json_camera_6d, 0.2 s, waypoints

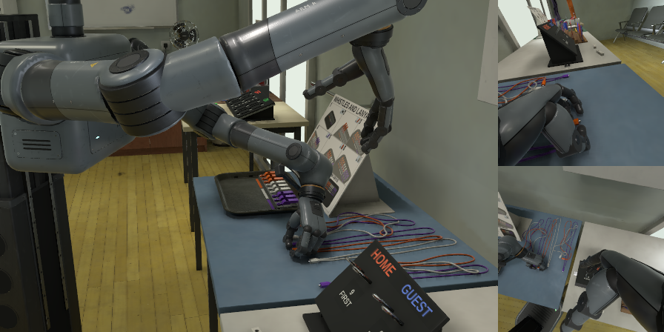R 147 -83 838, -56 61 56, 80 57 18, 96, tips 17 -13 122, 29 106 123, 6 107 125, -18 107 121. L 97 203 1210, -45 88 17, -35 -35 87, 10, tips 17 -27 108, 26 -65 109, 6 -44 75, -13 -40 67. Base. Camera 558, -1 -95 -30
{"right": {"position": [0.147, -0.083, 0.838], "rotation": [0.208, -0.546, 0.812, 0.800, 0.572, 0.180], "gripper": 0.096, "thumb": [0.017, -0.013, 0.122], "index": [0.029, 0.106, 0.123], "middle": [0.006, 0.107, 0.125], "ring": [-0.018, 0.107, 0.121]}, "left": {"position": [0.097, 0.203, 1.210], "rotation": [-0.821, -0.329, -0.467, -0.352, -0.354, 0.867], "gripper": 0.010, "thumb": [0.017, -0.027, 0.108], "index": [0.026, -0.065, 0.109], "middle": [0.006, -0.044, 0.075], "ring": [-0.013, -0.040, 0.067]}, "base": [0.000, 0.000, 0.000]}

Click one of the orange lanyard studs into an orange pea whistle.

{"right": {"position": [0.147, -0.083, 0.838], "rotation": [0.208, -0.545, 0.812, 0.800, 0.573, 0.180], "gripper": 0.096, "thumb": [0.017, -0.013, 0.122], "index": [0.029, 0.106, 0.124], "middle": [0.006, 0.107, 0.125], "ring": [-0.018, 0.107, 0.121]}, "left": {"position": [0.105, 0.203, 1.212], "rotation": [-0.819, -0.332, -0.469, -0.352, -0.355, 0.866], "gripper": 0.010, "thumb": [0.017, -0.027, 0.107], "index": [0.025, -0.065, 0.109], "middle": [0.006, -0.044, 0.077], "ring": [-0.013, -0.040, 0.066]}, "base": [0.000, 0.000, 0.000]}
